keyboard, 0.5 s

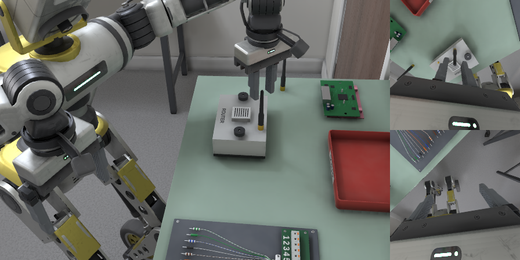R -223 512 440, 0 100 0, -56 0 -83, 110. L 104 557 755, 0 100 0, -86 0 -51, 30. Base. Camera 725, -5 66 75, 100 7 0

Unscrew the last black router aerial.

L> f61
